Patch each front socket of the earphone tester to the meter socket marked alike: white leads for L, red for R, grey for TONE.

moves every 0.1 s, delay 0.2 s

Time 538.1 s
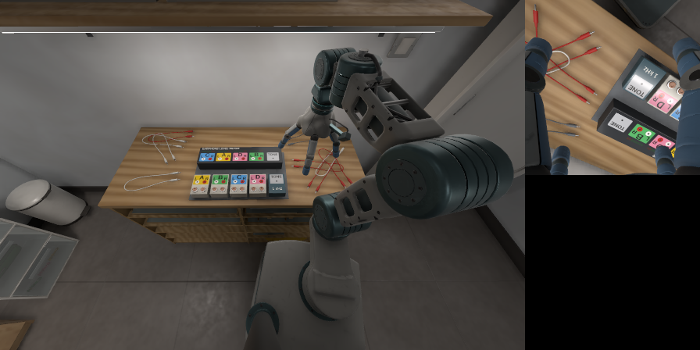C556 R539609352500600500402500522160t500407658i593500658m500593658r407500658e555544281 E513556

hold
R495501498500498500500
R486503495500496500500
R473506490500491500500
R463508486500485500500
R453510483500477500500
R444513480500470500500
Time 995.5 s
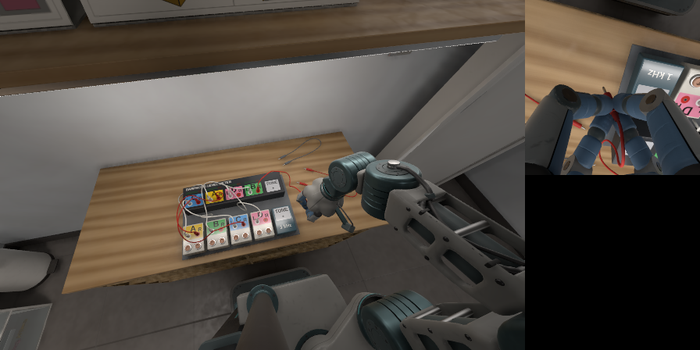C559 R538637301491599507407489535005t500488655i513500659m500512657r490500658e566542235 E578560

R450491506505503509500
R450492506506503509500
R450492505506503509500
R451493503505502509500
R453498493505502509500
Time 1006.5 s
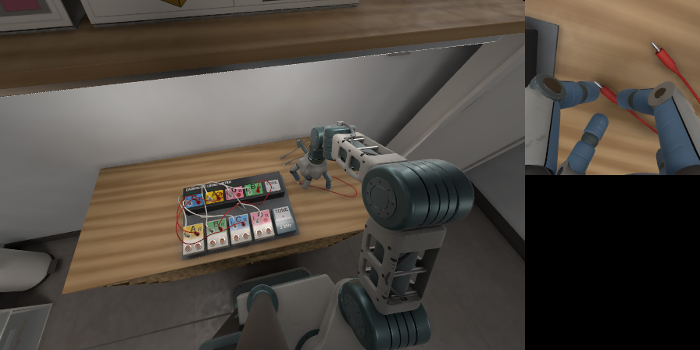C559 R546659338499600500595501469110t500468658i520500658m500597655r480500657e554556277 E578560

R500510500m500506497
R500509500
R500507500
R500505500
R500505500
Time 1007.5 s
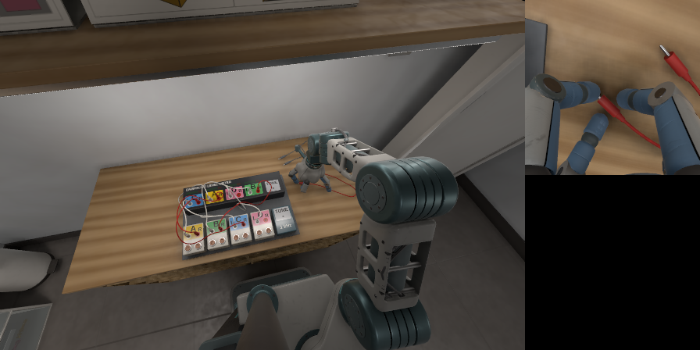C559 R546666338500600501595500469119t500468657i520500658m500606651r480500657e554559280 E578560

Rr501500500
Rt500499502i501500499
Rt500501502i492500500r508500500
Rt500503502
Rt500505501i492500500
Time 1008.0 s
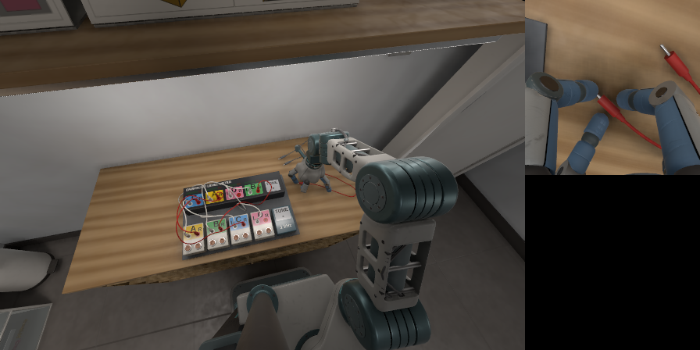C559 R546666338500600501595500469122t500466658i520500657m500606651r481500657e554559280 E578560

Rt500505500i492500499
R501503500499500499500t500505498i491500498r503500500
Rt500503496i491500498r504500499
R501503499t500501495i489500497r506500499
Rt500498496i487500495
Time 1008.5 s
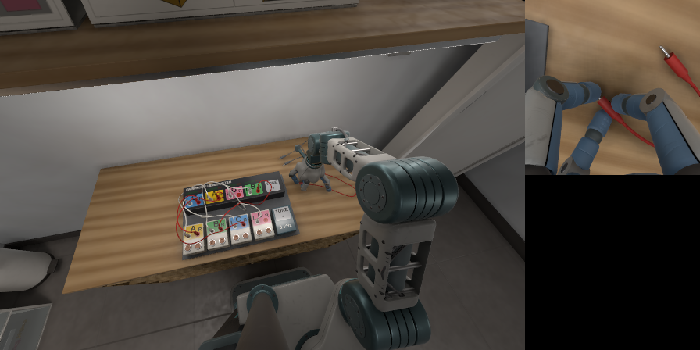C559 R546666339500600501595500469117t500470658i511500658m500606651r485500659e554559280 E578560

Rt500497498i484500492
Rt500497502i486500492
hold
hold
R501499499500496500500
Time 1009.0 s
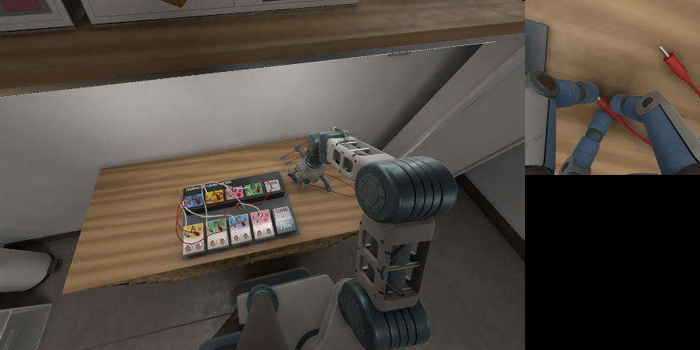C559 R546666339500600500595500469120t500467655i510500659m500606651r485500659e554559280 E578560

R501494499500491500500
R501490499500483500500
R500489500500478500500t500501501i499500497
R500493500500476500500i502500499
R500498500500477500500i504500499
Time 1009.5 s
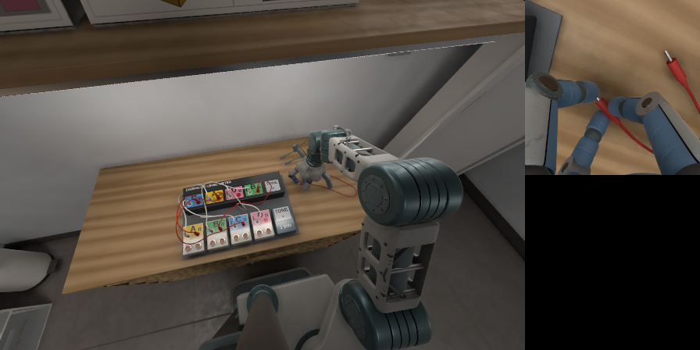C559 R546663338500600500599500486121t500467656i507500657m500606651r482500661e554558279 E578560

R500500500500486500500i500500498
R500500500500495500500i495500496r507500498
Ri489500495
hold
hold
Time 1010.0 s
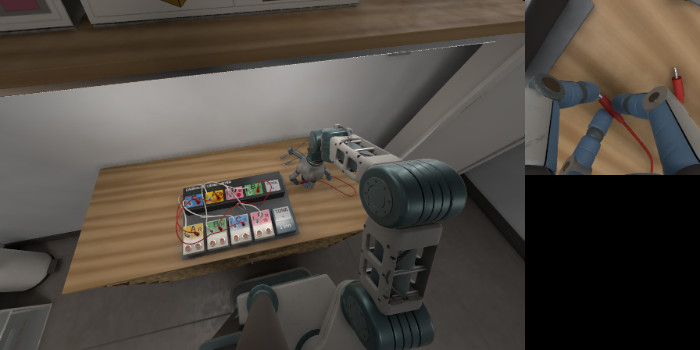C559 R546662338500600500599500513120t500468657i512500656m500606651r486500660e554558278 E578560

Ri495500500m500487507r507500496
Ri492500499m500488505
Ri492500499m500481508
Ri490500497m500481507
Ri489500494m500480506
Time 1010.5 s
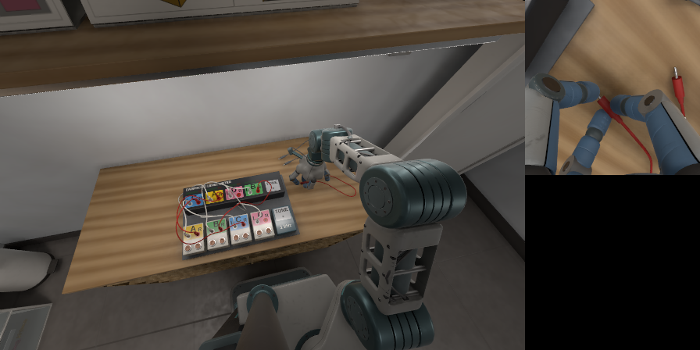C559 R546662338500600500599500512110t500468657i510500658m500596656r484500661e555558278 E578560

Rm500480505
Ri493500495m500480504
Ri496500496m500480502
Ri499500497m500480501
Ri499500497m500480500
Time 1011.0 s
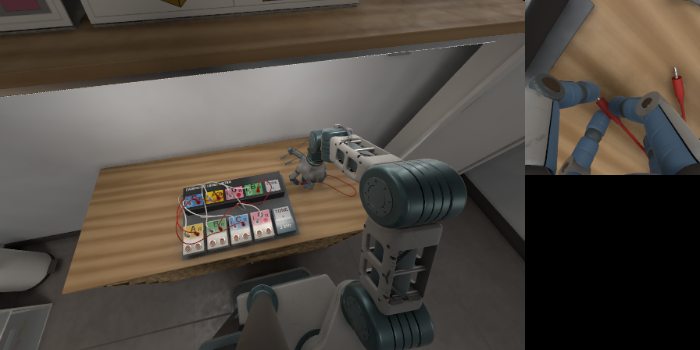C559 R546662338500600500599500512081t500468657i508500657m500568664r483500661e555558278 E578560

hold
hold
Ri495500499m500500498
Ri492500499m500480496
Rm500481497r507500496
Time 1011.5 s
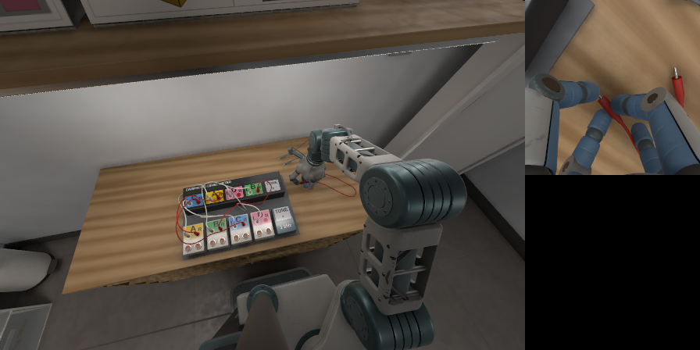C559 R546662338500600500599500512060t500468657i511500656m500546664r485500660e555558278 E578560

Ri491500498m500484498
Ri488500495m500486497
Ri486500492m500486497
Ri488500493m500486497
Ri492500494m500487497
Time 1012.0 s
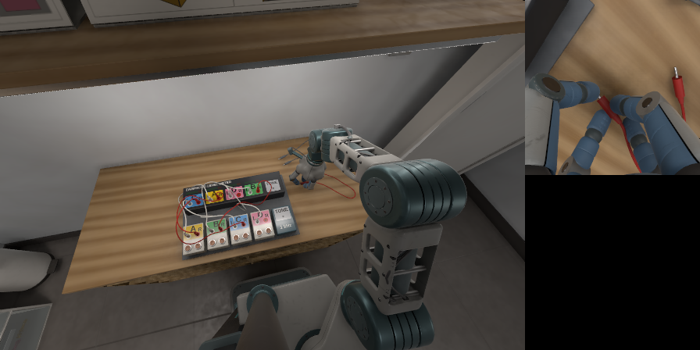C559 R546662338500600500599500512042t500468657i509500659m500528661r484500660e555558278 E578560

hold
hold
Rt500512502i501500499m500490496
Rm500487494
Rt500514500i501500500m500485492
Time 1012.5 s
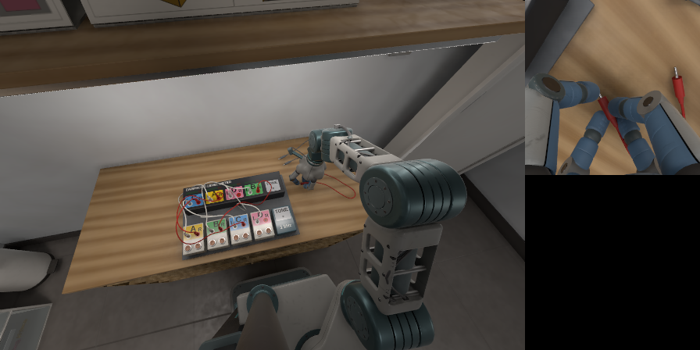C559 R546662338500600500599500512031t500468657i507500656m500518659r482500661e555558278 E578560

Rt500511498i499500499m500485492
Ri497500499m500486492
Rt500507498i495500499
Rt500509497i494500499
hold
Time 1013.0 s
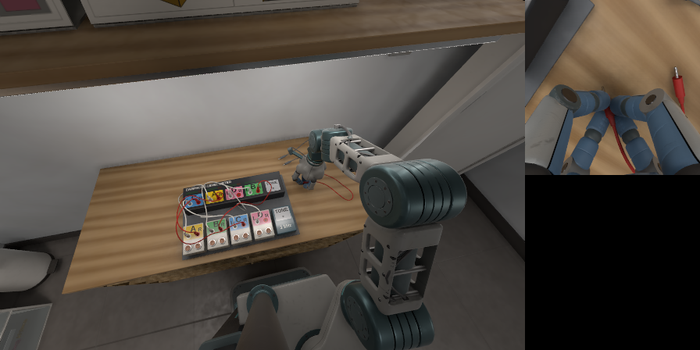C559 R546662338500600500599500512011t500483659i509500656m500513657r483500660e555558278 E578560

Rt500504499i498500499m500501501
Rt500505497i497500497
Rt500506496i496500496
Rt500508495m500498500
Rt500507495i494500495m500495498
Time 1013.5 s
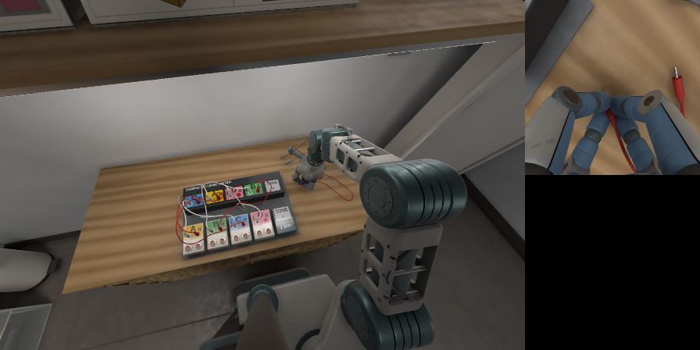C559 R546662338500600500599500512012t500485658i509500657m500516659r483500660e555558278 E578560

Rt500507496i489500494m500483491r520500490
R500499500t500518490i474500482m500467478r536500476
Rt500527481i461500467m500455462r548500459
Rt500527481i461500466m500456462r548500458
hold
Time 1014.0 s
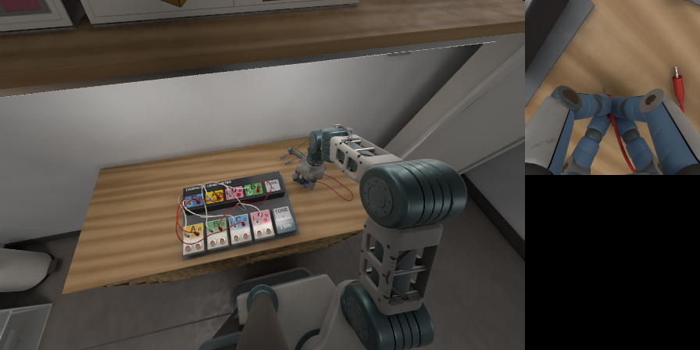C559 R546662338500600500599500512006t500489655i508500655m500514658r485500660e555558278 E578560

hold
R500499500
R500497500
R500493500t500523485i466500472m500461469r544500465
R500488500t500518489i472500480m500467477r538500473
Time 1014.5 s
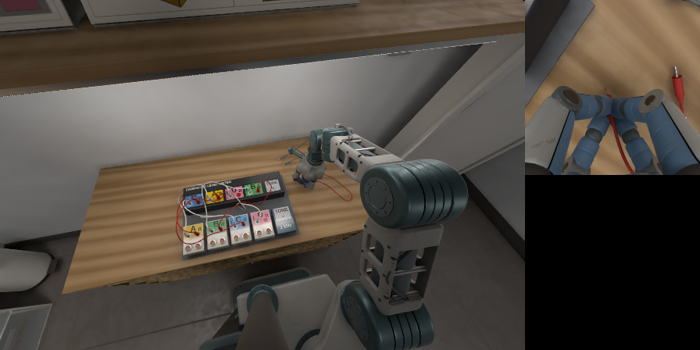C559 R546662338500600500599500512005t500489655i507500655m500513657r485500659e555558278 E578560

R500485500
R500484500i472500479
R500484500m500467476
R500484499
R500486500
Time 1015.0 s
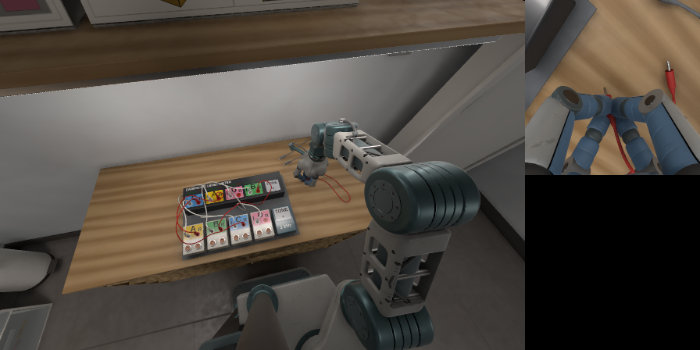C559 R546655338500600500599500512005t500489655i507500655m500513657r485500660e555556275 E578560

R500492500
hold
hold
hold
R499499499500499500500
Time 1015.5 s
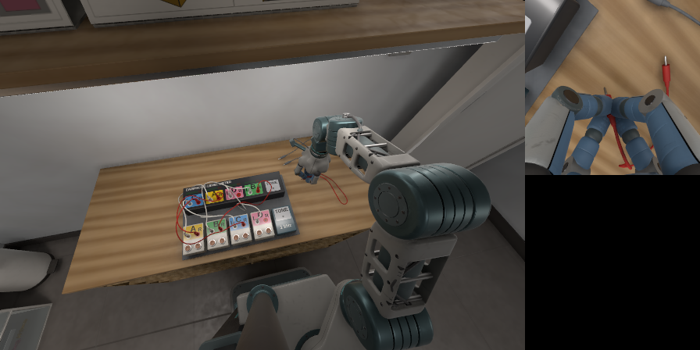C559 R546650338500600500599500512005t500489655i507500655m500513657r485500660e555554273 E578560

R496492495501495500500
R492483491503489501500
R488472486506480502500
R485467482509472502500t500520487i470500477m500465474r540500470
R481467479511467501500t500523485i466500473m500462470r543500466
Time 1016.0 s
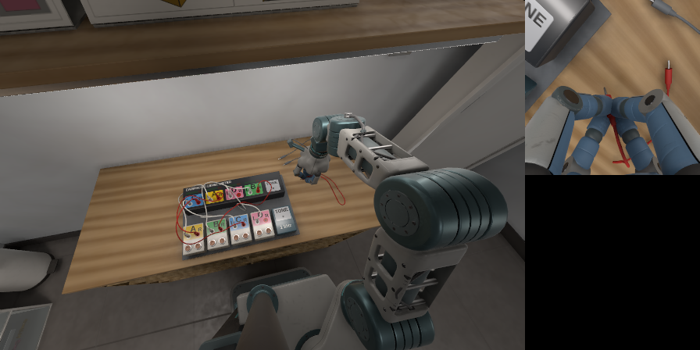C559 R544646336499600503597500523005t500489655i507500655m500513657r485500660e555552270 E578560

R479472477512465499500t500525482i463500468m500458465r547500460
R478479475512464498500t500526481i462500466m500457463r548500458
R477486474512463497500
R476492474513464496500
R476497474514465494500
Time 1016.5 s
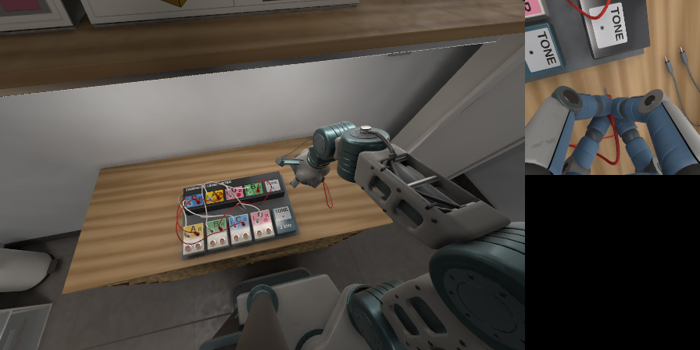C559 R533631325492597522566489574005t500489655i507500655m500513657r485500659e559544248 E578560

R476500473515465493500
R476500473515465492500
R475500472516466490500
R474501471516467489500
R472502470517468488500
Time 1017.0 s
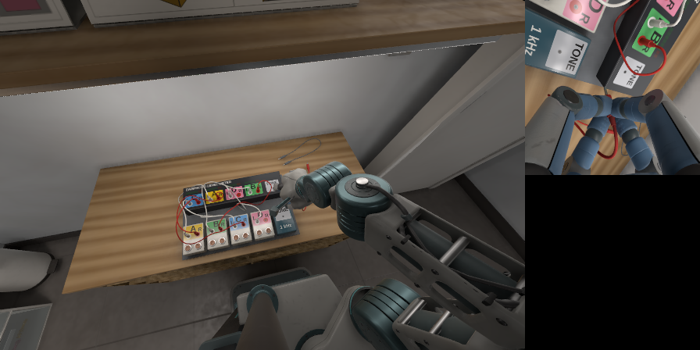C559 R520630311484590540506461592005t500489655i507500655m500513657r485500659e565542231 E578560

R471505469517469487500e508500498
R473515471516472486500e494498503
R477526473514476487500e479500503
R484532483509485492500e473502504
R493533493504494497500e473504504
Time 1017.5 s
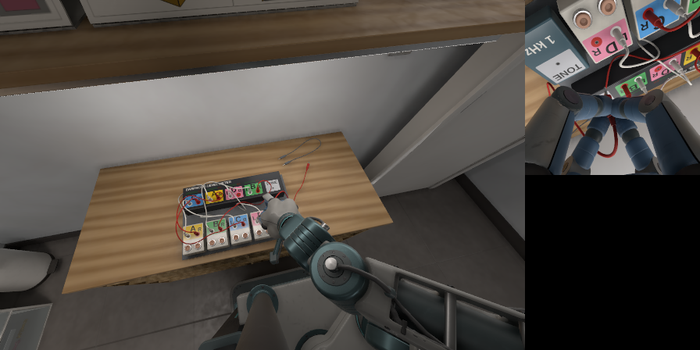C559 R505634297478580556450442564005t500489655i507500655m500513657r485500659e569542228 E578560

R499527498501498500500e479505503
R500520499
R500510500
hold
hold
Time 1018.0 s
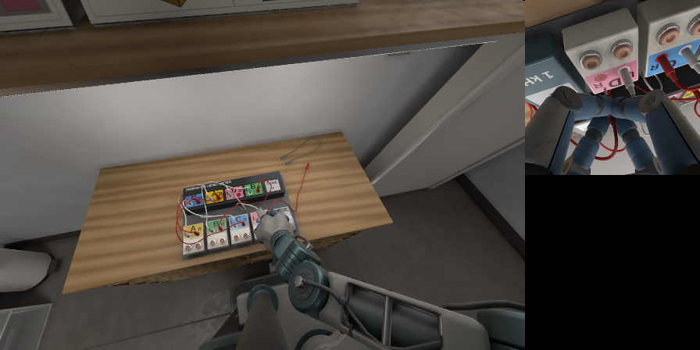C559 R503648294477578558441441555005t500489655i507500655m500513657r485500659e557544230 E578560

R500500499
hold
R500501500
R500502500501500499500
R500504500
R500505500501500499500t500524483i464500469m500459466r546500462
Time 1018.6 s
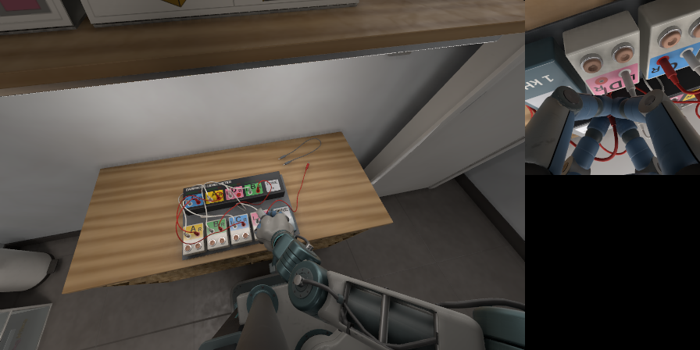C559 R503648294477578558441441555005t500489655i507500655m500513657r485500659e557544230 E578560

R501505500t500519488i470500478m500466475r540500471
R501504500t500518489i472500479m500467477r538500473
R500503500
R500503500
R500503500
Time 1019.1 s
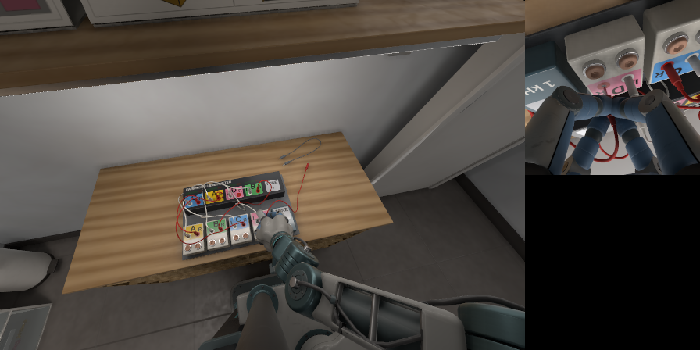C559 R503650294477577559440441555005t500489655i507500655m500513657r485500660e554544231 E578560

R500503500
R500502500
R500503500t500521486i468500475m500464472r542500468
R500503500t500524484i465500470m500460467r545500463
R500503500t500526481i462500466m500457463r548500458
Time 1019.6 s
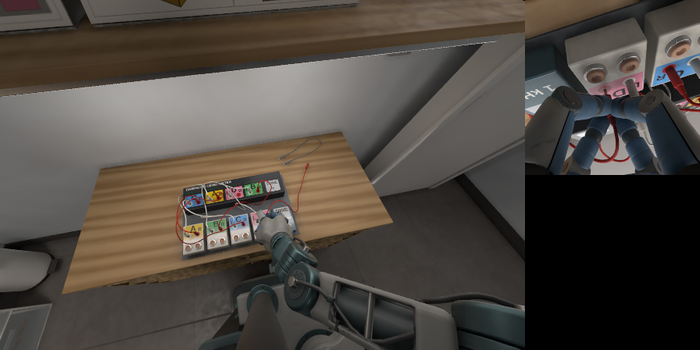C559 R503652294478577559441441555005t500489655i507500655m500513657r485500660e553545231 E578560

R500503500
R500500500
hold
hold
hold
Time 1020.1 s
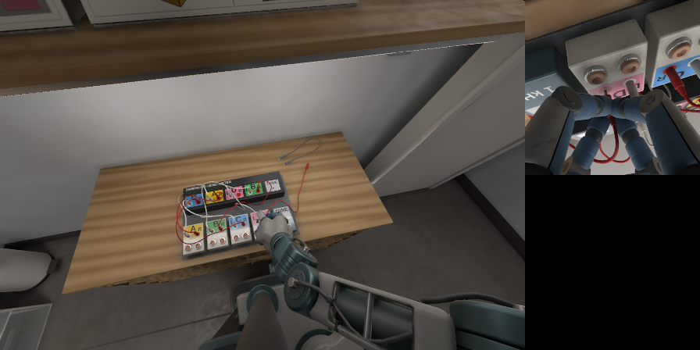C559 R503652294478577559441441555005t500489655i507500655m500513657r485500660e553545231 E578560

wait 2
Rt500522485i466500472m500462469r543500465
R500503501t500518489i472500479m500467477r538500473
R500505501
R500507501t500521487i468500475m500464472r542500468
R500507501t500524484i465500470m500460468r545500463
R500508500t500526481i462500466m500457463r548500458
R500510501
R500511501
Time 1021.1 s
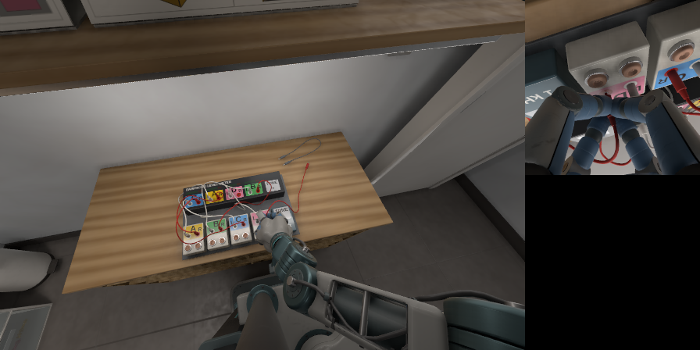C559 R503653294477577559441441555005t500489655i507500655m500513657r485500660e552545232 E578560

R500510501
Rt500526482
hold
R500505501499499499500
R500503501
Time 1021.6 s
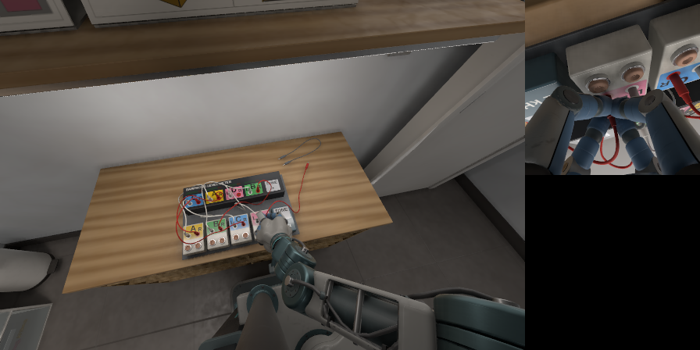C559 R503654295477577560441440554005t500489655i507500655m500513657r485500660e550546233 E578560

R500501500
hold
R500501500
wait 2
Rt500524484i465500470m500460467r545500462
Rt500511492i481500485m500476482r529500479
Rt500495500i505500499m500499496r504500494
Rt500488502i516500502m500510500r492500498
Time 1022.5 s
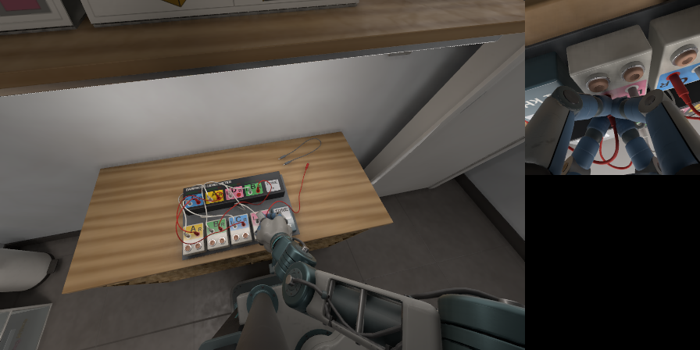C559 R503654294477578559440441554005t500489655i507500655m500513657r485500660e551546232 E578560

R500500500t500488503i518500503m500511501r491500498
Ri514500503m500511502r492500499
R500500500t500495502i505500502m500509502r496500500
Rt500495502r499500501
Rt500495502i499500500r501500501
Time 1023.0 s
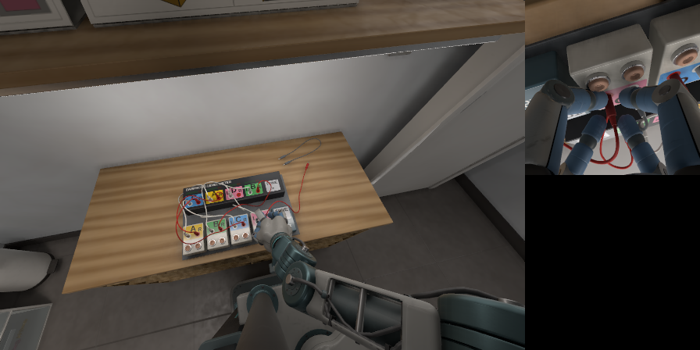C559 R503654294477578559440441554025t500479656i524500657m500523657r476500657e551546232 E578560

Rt500494502
Rm500501500r501500500
Rt500493503
Rm500499500
Rt500493503
R501501499m500498500
Rt500492503
R501497500m500499500
R500488500m500499500
R500476500
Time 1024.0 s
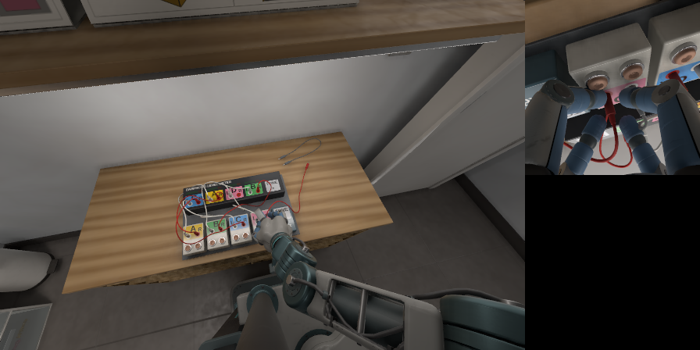C559 R503654294477577559440441554028t500478657i523500657m500524657r476500658e551546232 E578560

R500463500t500501499
R503456504500498498500t500505498
R509456513499493493500t500505498
R517465525498486487500
R526480537497479483500
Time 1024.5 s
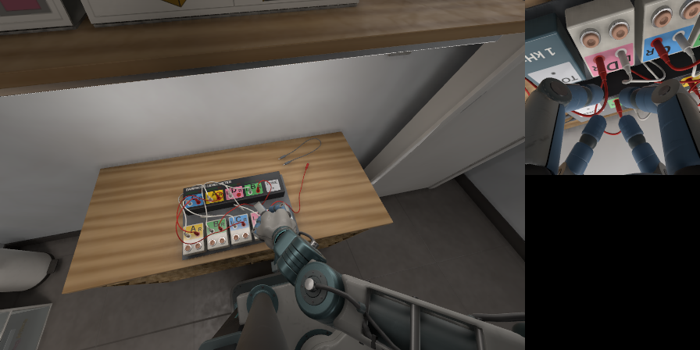C559 R504637295478578558437443553031t500474658i523500657m500524657r476500658e563542228 E578560

R531492544496474481500t500501500
R533498547495471479500
R533499546495468479500
R532500544494466480500
R531501543494466482500
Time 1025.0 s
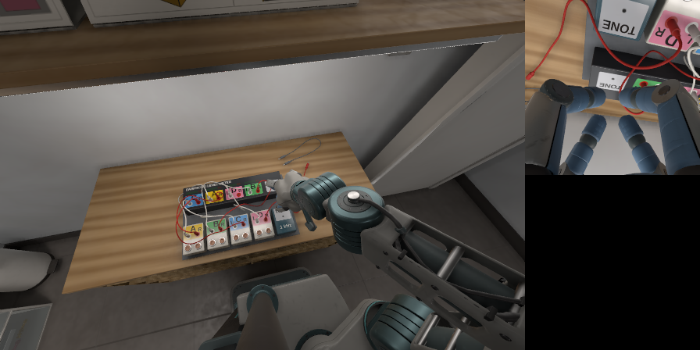C559 R519630315483589543406472521028t500476658i523500657m500524657r476500658e566542231 E578560

R530504542494465483500
R529508542493464484500
R529514541492464486500
R528520541492464488500
R529525541492465490500
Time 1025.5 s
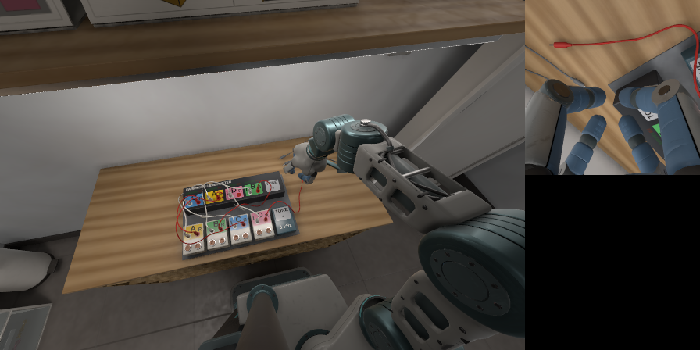C559 R535632337491597522408500461028t500477658i523500657m500524657r476500658e561548253 E578560

R528528539492467492500
R525532537492471494500
R520532530494476495500
R513531520497484497500
R507527510499491498500
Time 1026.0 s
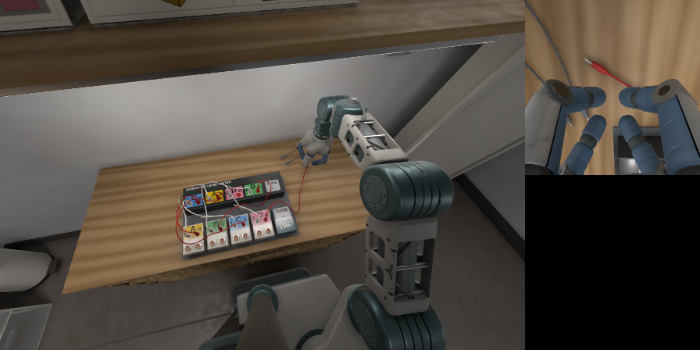C559 R549647356498600502446501416028t500477658i523500657m500524657r476500658e559565282 E578560

R502522504500496499500
R500515502
hold
R500501500
hold
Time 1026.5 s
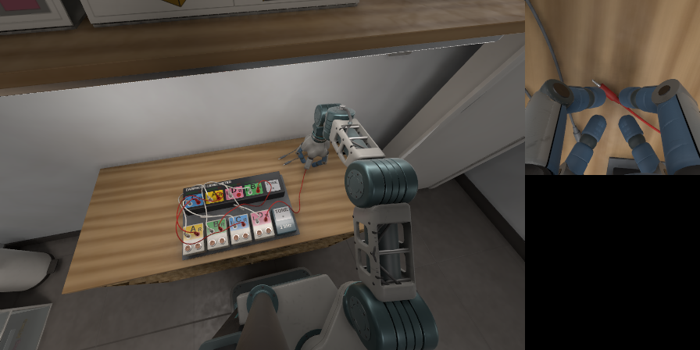C559 R552659360500600499457499410028t500477658i523500657m500524657r476500658e558575291 E578560

hold
Rt500491500i497500500m500510500r504500500
hold
Rm500519504r503500500
Rm500519504
Rm500519503
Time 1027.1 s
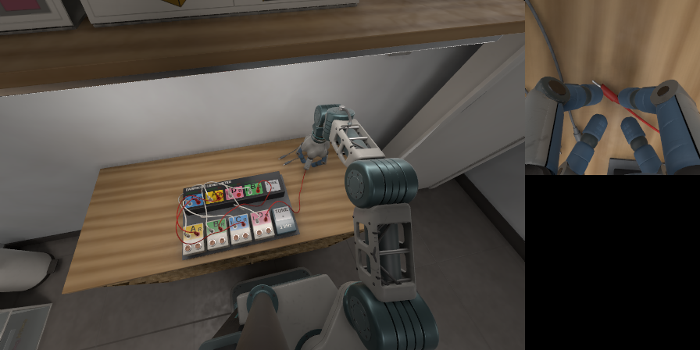C559 R552659360500600500456500410041t500470658i521500657m500530658r479500658e558575291 E578560

Rm500520501
Rm500520500
Rm500520499
Rm500520498
Rm500520497
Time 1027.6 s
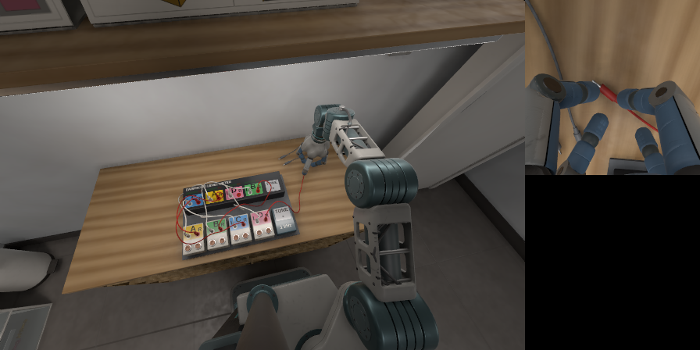C559 R552659360500600500456500410071t500468658i520500657m500557662r480500658e558575291 E578560

Rm500520496
Rm500517496
Rm500514496
R500503500500499500500m500511497
R501508501500497500500m500509497
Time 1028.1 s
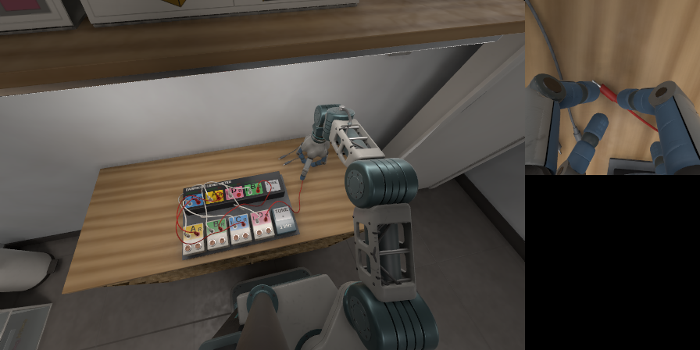C559 R552659360500600500456500410099t500468658i520500657m500586658r480500658e558575291 E578560

R501511502500496500500m500508498
R500510501m500507497
R500509500m500507497
R500508500m500506497
R500508500
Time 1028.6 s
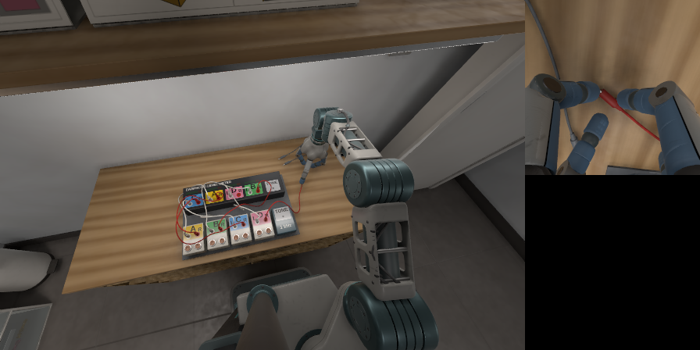C559 R552662361500600500460500408114t500468658i520500657m500600654r480500658e558577292 E578560

R500506500
R500504500
R500503500
R500503500
R500502499t500499499
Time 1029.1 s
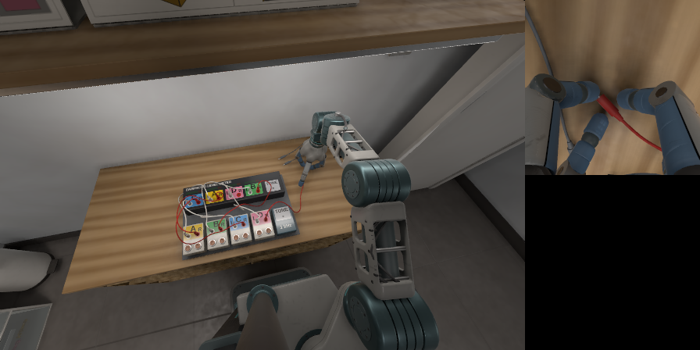C559 R552666361500600500460500408119t500468658i520500657m500606651r480500658e558578293 E578560

R500502499500500500500t500498500
Rt500497500
Rt500497501
Rt500498502
Rt500500502i492500500r508500500
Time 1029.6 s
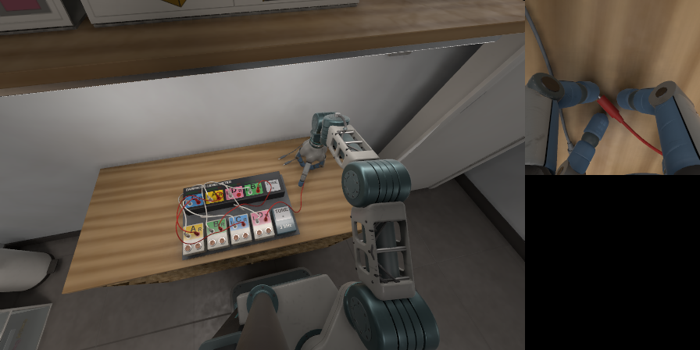C559 R552666361500600501460501408120t500467657i520500657m500606651r480500657e558578293 E578560

Rt500502501
Rt500504500i492500500
Rt500504499i491500499
Rt500505498i490500498r503500500
Rt500504497i489500497
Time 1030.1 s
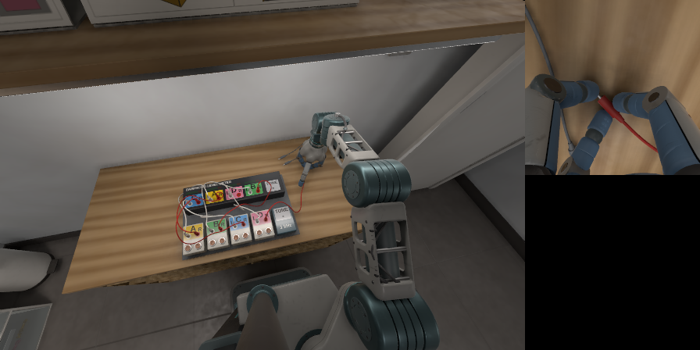C559 R552666361500600501460501408120t500467658i514500658m500606651r486500658e558578293 E578560

Rt500502498i487500495r504500499
Rt500499498i484500492
R499503499t500497500i484500491
Rt500495501i486500492
hold
